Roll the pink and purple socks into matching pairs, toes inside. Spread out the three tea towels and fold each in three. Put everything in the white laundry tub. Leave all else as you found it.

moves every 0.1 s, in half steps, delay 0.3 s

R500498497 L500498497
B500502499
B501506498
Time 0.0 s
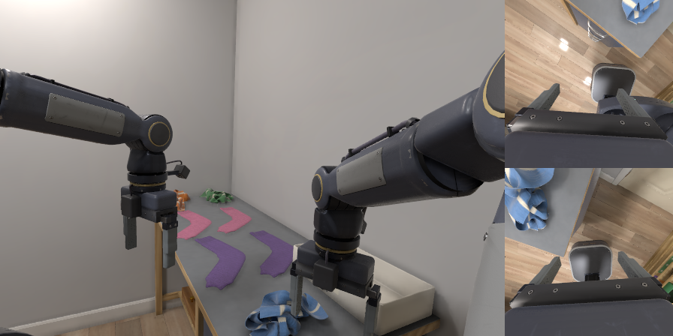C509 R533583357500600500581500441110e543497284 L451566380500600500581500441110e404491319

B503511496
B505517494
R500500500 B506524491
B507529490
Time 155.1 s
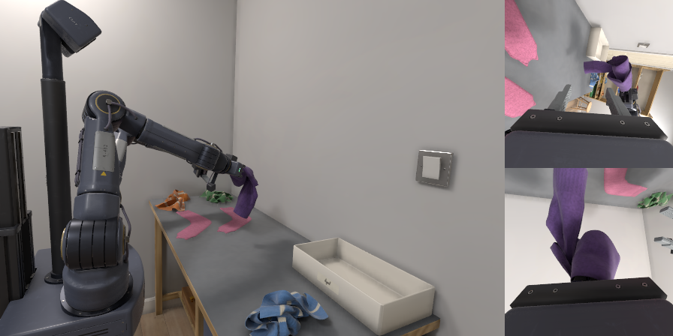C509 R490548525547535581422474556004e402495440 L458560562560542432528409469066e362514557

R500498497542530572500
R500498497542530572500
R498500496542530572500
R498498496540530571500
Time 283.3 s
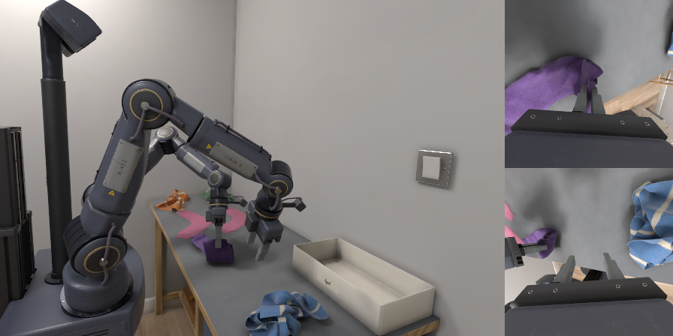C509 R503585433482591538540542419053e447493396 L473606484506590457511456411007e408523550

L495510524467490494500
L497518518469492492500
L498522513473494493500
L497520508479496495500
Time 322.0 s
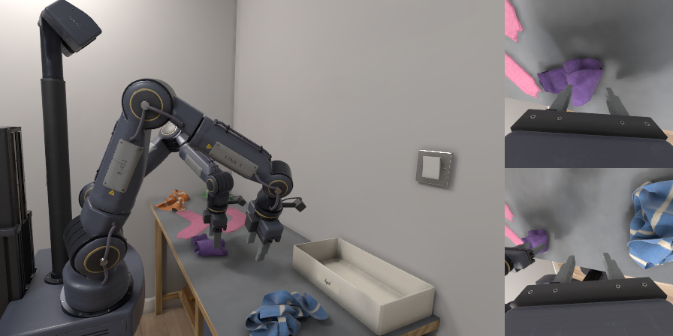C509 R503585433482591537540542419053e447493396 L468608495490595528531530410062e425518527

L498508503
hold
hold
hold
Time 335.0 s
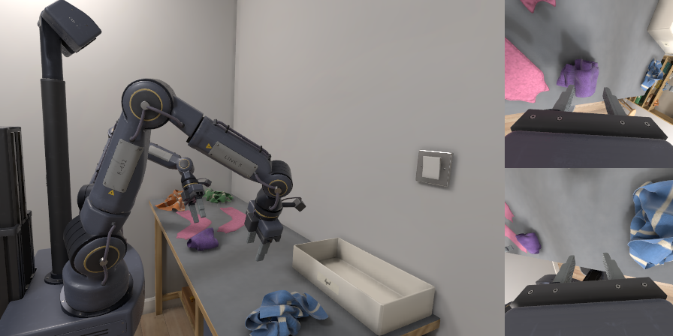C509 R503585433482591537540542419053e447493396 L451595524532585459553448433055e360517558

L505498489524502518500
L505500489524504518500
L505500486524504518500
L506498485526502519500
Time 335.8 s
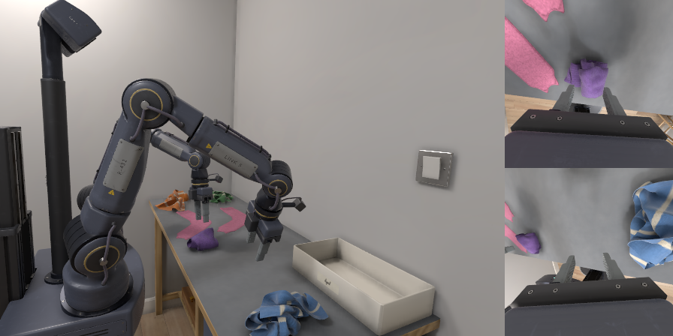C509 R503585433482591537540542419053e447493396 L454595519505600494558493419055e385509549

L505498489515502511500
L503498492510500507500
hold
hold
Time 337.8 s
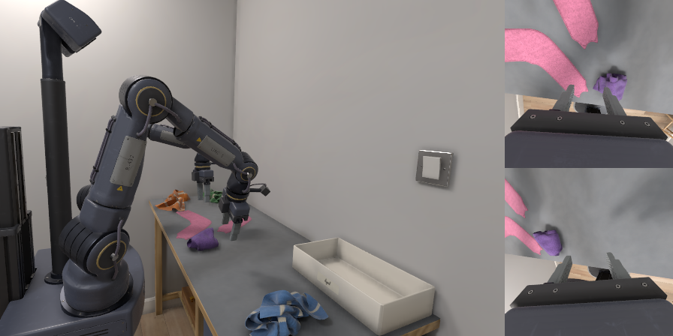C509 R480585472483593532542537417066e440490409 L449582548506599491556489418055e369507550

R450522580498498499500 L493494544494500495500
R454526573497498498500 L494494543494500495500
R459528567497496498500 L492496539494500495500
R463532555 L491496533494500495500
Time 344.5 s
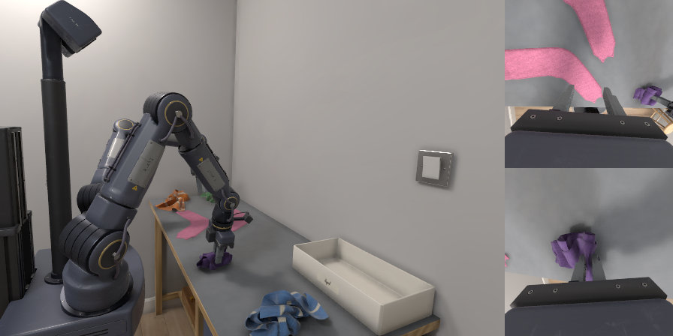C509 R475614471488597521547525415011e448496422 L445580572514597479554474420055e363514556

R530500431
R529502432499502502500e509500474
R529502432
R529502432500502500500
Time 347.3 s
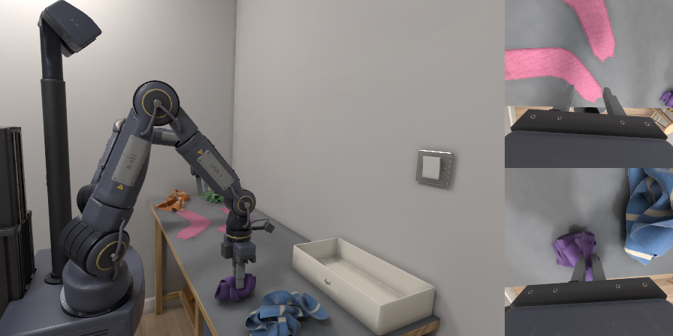C509 R492609432504600492545491411011e441492417 L445580572514597479554474420055e363514556

R488490521471502486500
R488492521471500486500
R488496523472500484500
R486500527472500484500
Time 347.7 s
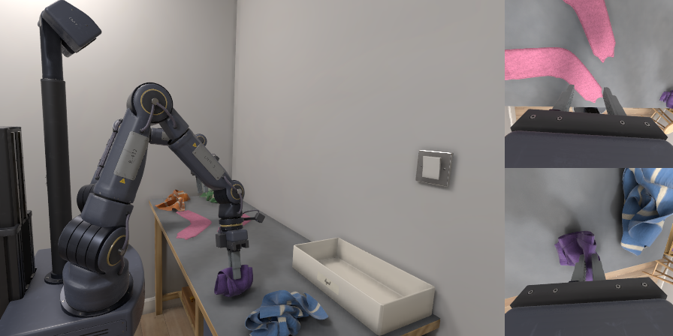C509 R490606437515594471542467415011e432493433 L444580572514597479554474420055e363514556

R484504528471500486500
R484506528471500486500
R486508527472500484500
R486512522473500486500
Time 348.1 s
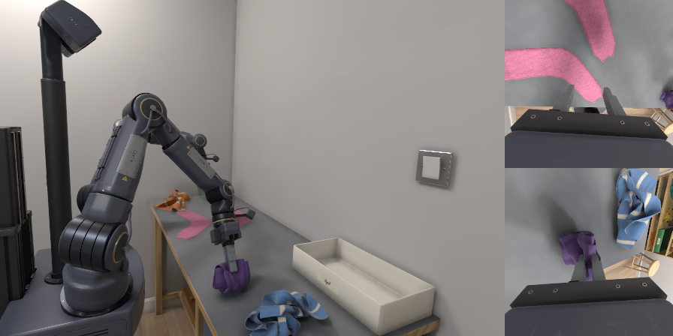C509 R487605443525584451537445425010e423501450 L444580572514597479554474420055e363514556

R489516519473500486500
R492520514477500488500
R492526511480500490500
R494522505485500494500
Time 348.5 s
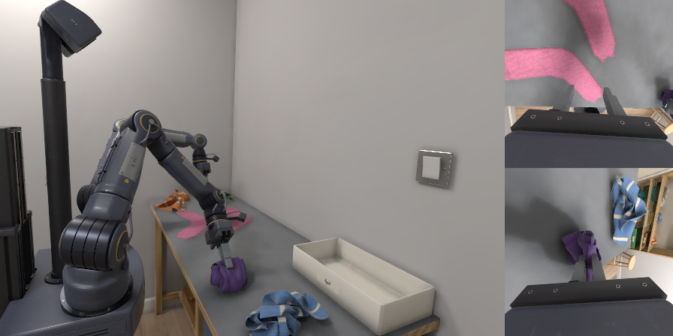C509 R484608448533568435530427439010e415513465 L444580572514597479554474420055e363514556

R496516502491500496500
R500508500497500498500
R500502497498500499500
R500500497
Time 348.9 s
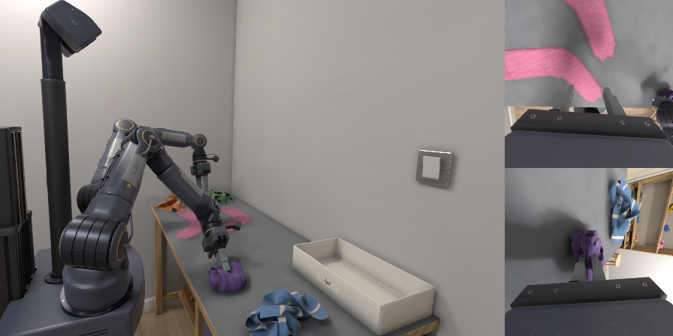C509 R483612451537556426525417450010e412522473 L444580572514597479554474420055e363514556

hold
R500498497500500500540
R503490492500500500540
R504484488500500500540
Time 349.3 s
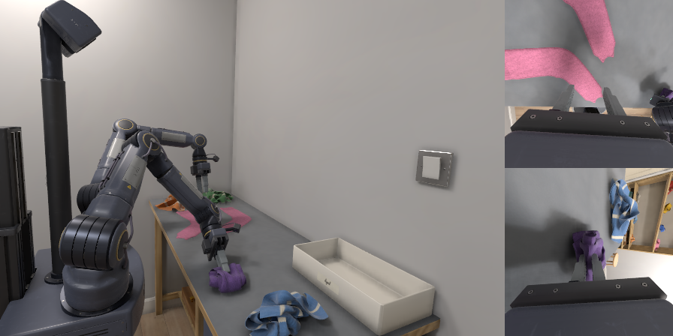C509 R483613451537555425524417450010e412523473 L444580572514597479554474420055e363514556

R505482486500500500538
R504482488
R504484491
R503486492
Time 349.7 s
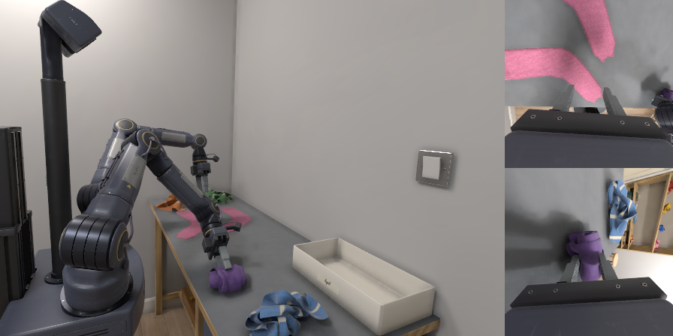C509 R484610449537555425524417451051e412521472 L445580572514597479554474420055e363514556

R500492493
hold
hold
hold
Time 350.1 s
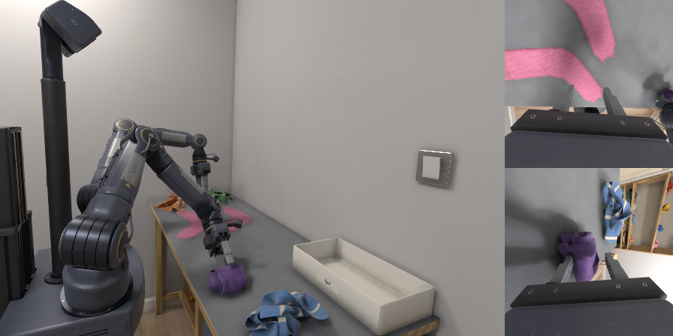C509 R484608448537555425524417450061e412519470 L445580572514597479554474420055e363514556

hold
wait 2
R494496508
R489490522
R483482534
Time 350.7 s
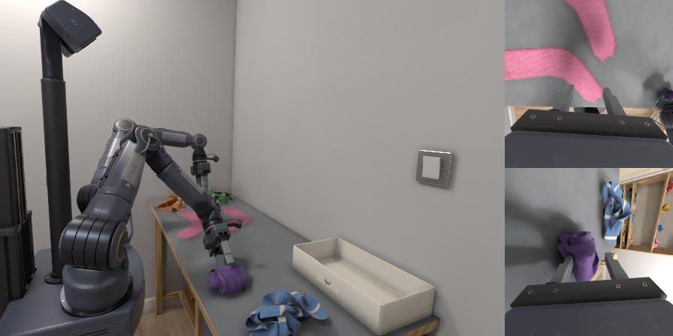C509 R484608448537555425524417451061e412519470 L445580572514597479554474420055e363514556

R479476536502500501500
R484472525509500504500
R493466510517500507500
R501460496523502512500
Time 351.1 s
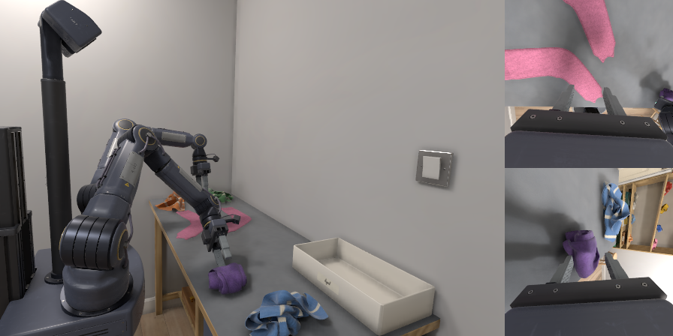C509 R481604455537556426525417450061e410518469 L444580572514597479554474420055e363514556

R504456491527502514500
R505456486529500514500e517438428
R505458486529500514500e515444425
R504464488529500514500
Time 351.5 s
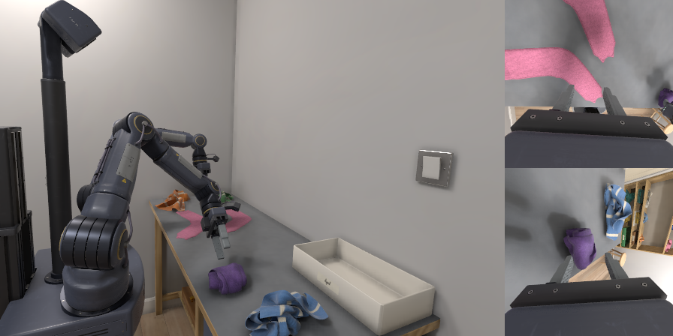C509 R481596456532570436531428437061e413506458 L445580572514597479554474420055e363514556

R503472492528500516500
R502482504528500516500
R503492520528500513500
R505498538526500512500
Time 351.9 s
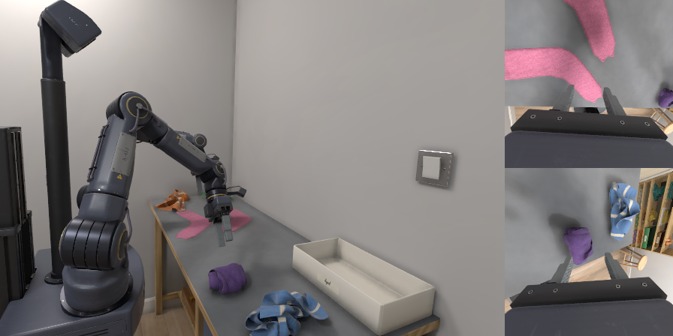C509 R482588454523585453538448423061e417495441 L444580572514597479554474420055e363514556

R506498549523500512500
R507498545520500510500
R503500530513500507500
R502500514
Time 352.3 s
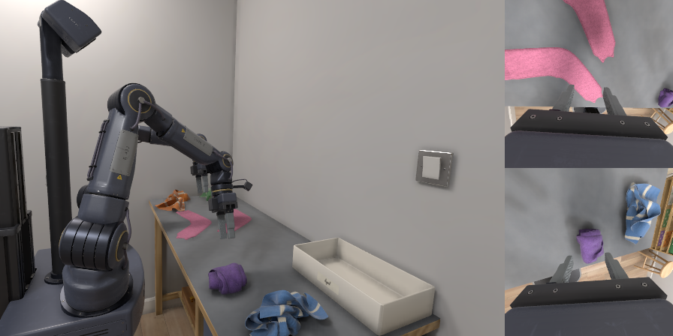C509 R483587461514595471542468415061e423492435 L444580572514597479554474420055e363514556

hold
hold
hold
hold
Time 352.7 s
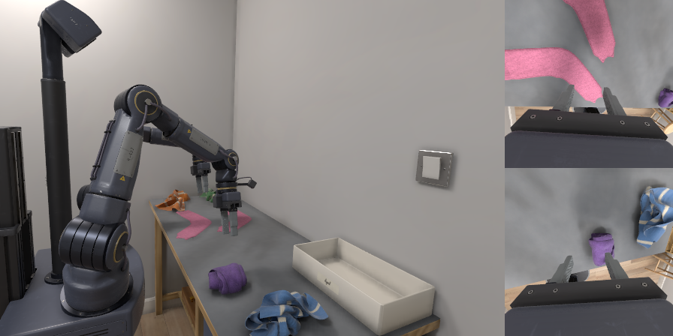C509 R484587466511597476543474414061e425493435 L444580572514597479554474420055e363514556

hold
R498500496
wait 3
R498500499 B500503500
B500512500
B501524500
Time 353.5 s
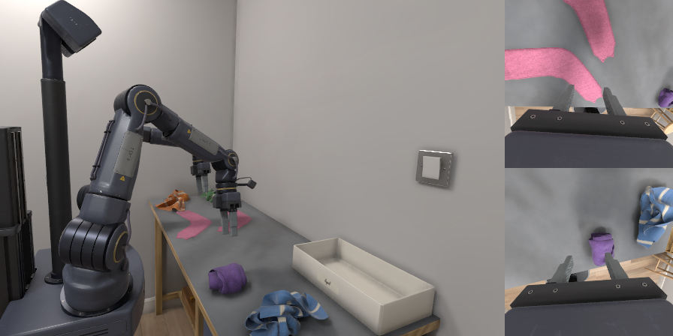C509 R484588466511596476543474414061e425493435 L445580572514597479554474420055e363514556

B501536500
B502548500
B502555500
B502561500
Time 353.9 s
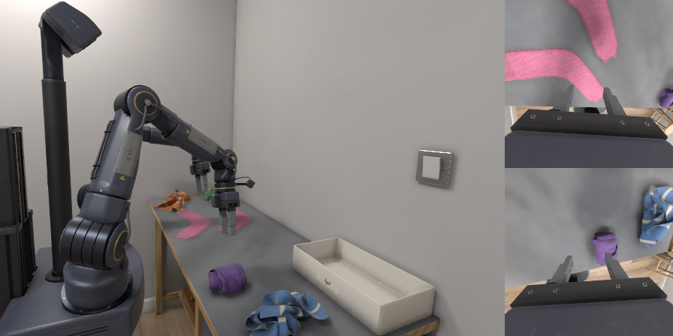C509 R481588472511597477543474413061e421493443 L442580578514597479554475420055e359514565

B502562500
B502562500
B502558500
B502554500
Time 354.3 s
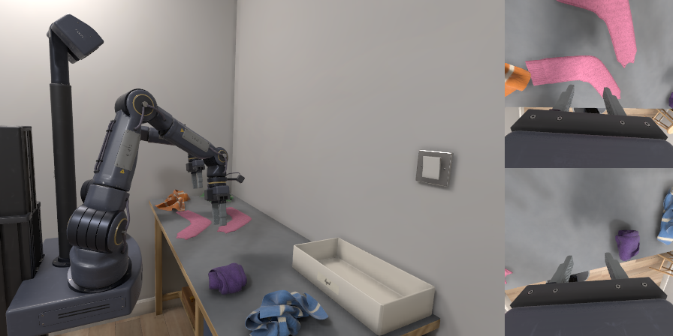C509 R470588495511597476543474414061e410493467 L431580601514597479554474420055e349514588

B501546500
B501535500
R500498493503500500500 B501523500
B500511500
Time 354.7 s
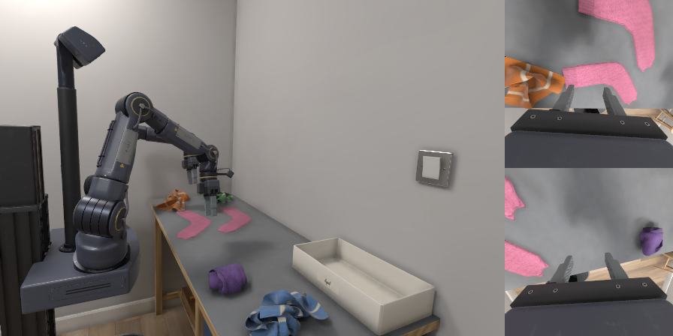C509 R459588520511596476543473414061e401493488 L420580626514597478554474420055e339514610

hold
hold
hold
hold
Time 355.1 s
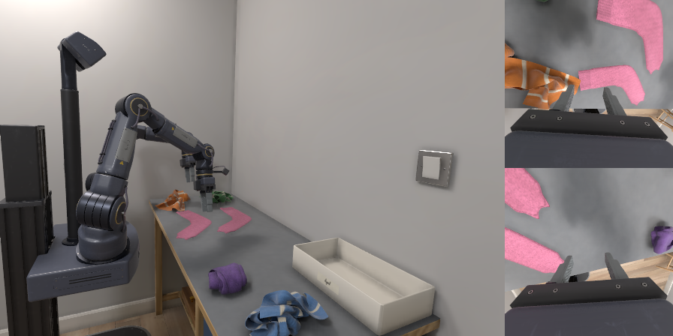C509 R456588525512597477543474413061e398492493 L417580631514597479554474420055e336514615

R501500506502504501484 L509498501503500500490
R505500511504510501500 L520498502
R509502519506518502500 L537502507504500501500
R510504527507524500500 L549506511507500500500
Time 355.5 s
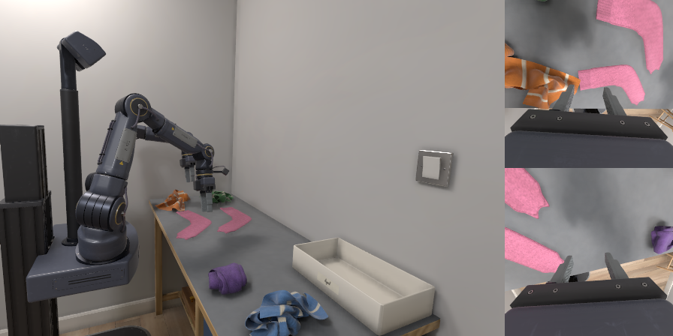C509 R456588525511597477542474413061e398493494 L418580632514597479554474420055e337514616

R514510535509528501500 L559512513508502499500
R515512538510530503500 L559518513508502499500
R515516538510532503500 L561522515510500500500
R515518538512532501500 L561524515510500500500
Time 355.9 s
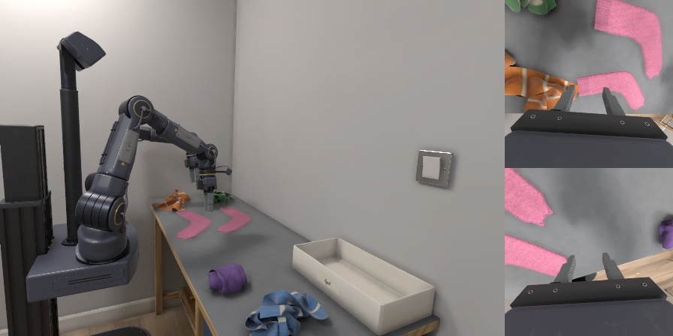C509 R459589531508598480529479407045e401495499 L427581634514597483554478419045e346518619

R515520538512530501500 L561526515511500498500e555536513
R516520539512530501500 L561528515511500498500
R516524539510532500500 L558534515510500500500
R517528537508532499500 L558538515512502501500
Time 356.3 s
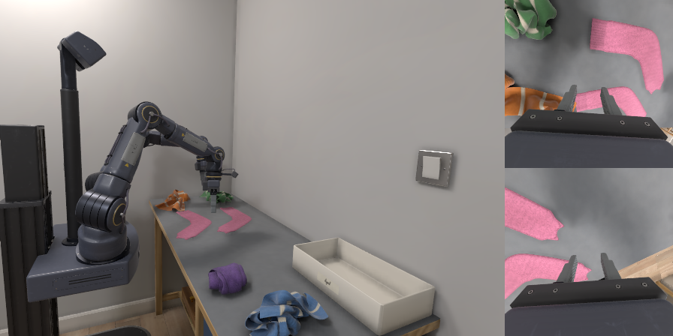C509 R462592540502599487506487401045e405500505 L440587637514598489553483417045e358525622

R517534537508532499500 L557546514513502502500
R517542537508532499500 L557554514513500502500
R517544535508530499500 L552556513512500501500
R515542531507526497500 L548554512512500501500
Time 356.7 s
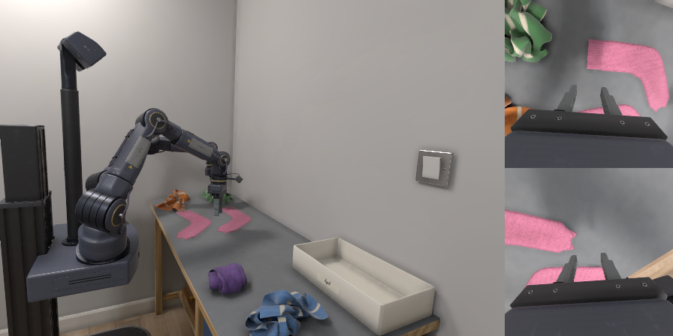C509 R466598548500600493482493402045e409506512 L454595641513599497553490416045e372532621

R510532520506520499500 L534542507510500500500
R508522513504514498500 L523528502507500500500
R504508505 L509512501
hold
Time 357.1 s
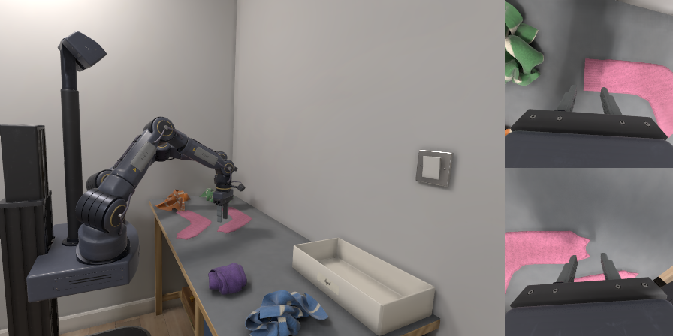C509 R470608556500600498462498408045e413513518 L465607644512599505553498415045e384540619

hold
hold
R499516502 L500512497
R498532503502500501500 L500528497
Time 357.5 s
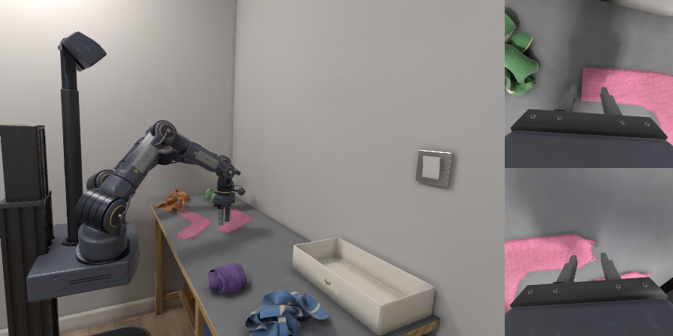C509 R471610558500600500458500409045e413514519 L467610645512599507553500415045e385542619

R496540505 L500536500
R498534503 L498532499501500498500e501522508
R499520502 L498518499
hold
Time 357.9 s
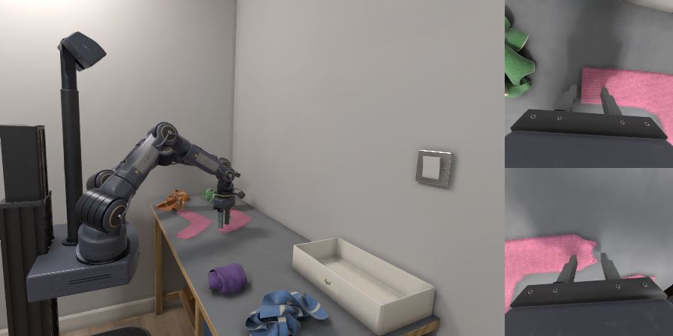C509 R470616559500600500458500409045e415516521 L467616645512599507553500415045e386544619

R498498499
hold
hold
hold
L500498497
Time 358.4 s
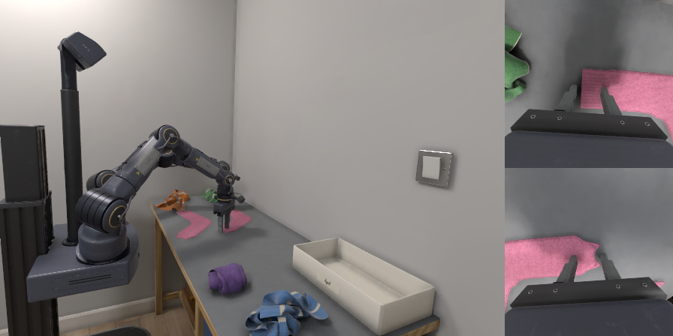C509 R470619559500600500458500409045e415518522 L467618645512599508553500415045e385546620

R500502497 L500502497
R500504497 L500504497
R500504497 L500504497
R500504497
L500500497
hold
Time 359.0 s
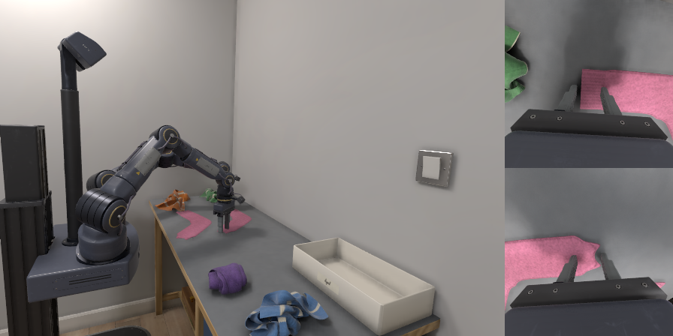C509 R470619559500600500458500409045e415518522 L467619645512599508553500415045e385546620

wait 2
R498500499500500500460 L500500497500500500460
R500500500500500500460 L501500496500500500460
R500502503500500500460 L502500494500500500460
R502502504 L503500492
R502500501499500502490 L503500492502500501462
R502502501499500502490 L502500494
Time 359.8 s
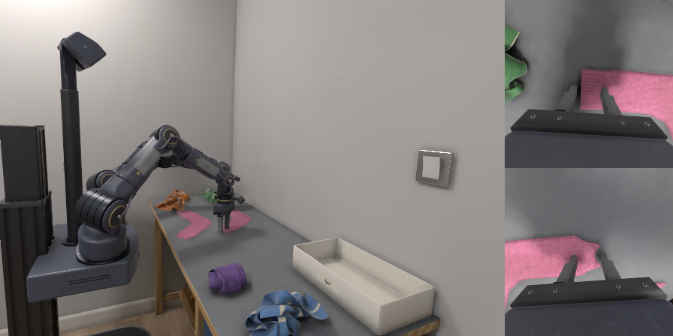C509 R470619560500600501458501409041e415518522 L467619645512599507553500415045e386546620

R502504501500500500495 L502500494
R500504503 L501502496
R502504504
R502502501500500500500 L501504496
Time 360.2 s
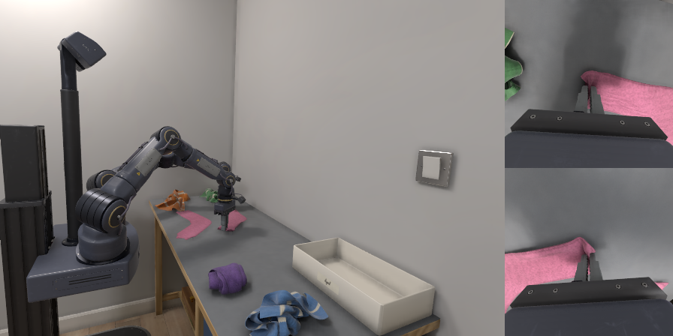C509 R471619561500600500458500409004e416519522 L468619643512599507553500415004e387546619

hold
hold
L501502496
hold
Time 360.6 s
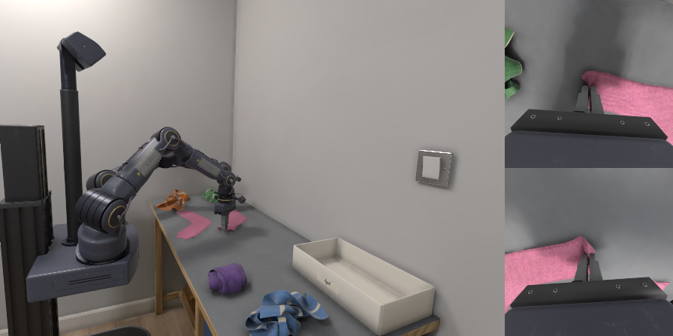C509 R471619561499600500458500409003e416520523 L468619643512599508553500415004e387546619

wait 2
R500492500 L499492494498500499500
R500480497504498498500 L499480492497498498500
R496460495505496496500 L494460488495496496500
R494446491508494496500 L490444483494496495500
R493440490508494496500 L487438481494496495500
R494438488508494496500 L484440478492496494500
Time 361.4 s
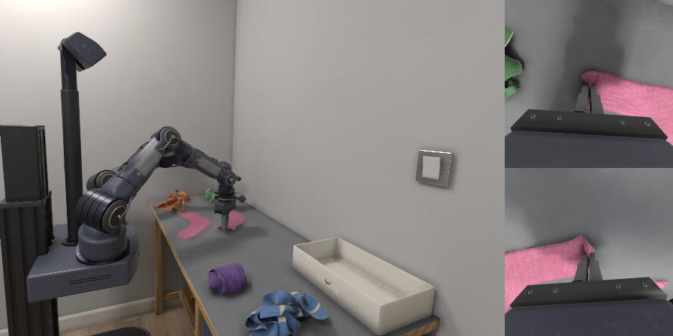C509 R471617561500600502459502409003e415517521 L468617642513599506554498416004e385544619

R493442485510494497500 L479444475492494494500
R491448481510492497500 L476448472492492494500
R491452479511492495500 L471450472490492493500
R488452479511492495500 L465452470490492493500e453472508
